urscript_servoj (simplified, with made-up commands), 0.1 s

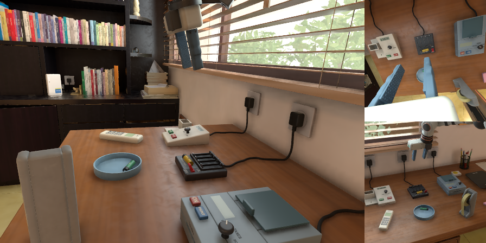R joints -54 134 45 -35 60 35, 501 -508 274, 13 -24 -96, -89 -45 0, 55. Torso joints 781. Camera -19 -530 283, 96 9 -27, 10 -99 4
servoj([-0.9431, 2.3421, 0.7805, -0.6191, 1.0511, 0.6106])
rq_move(109)
set_torso([0.781])

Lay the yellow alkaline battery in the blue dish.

servoj([-0.9408, 2.3410, 0.7809, -0.6192, 1.0527, 0.6087])
set_torso([0.775])
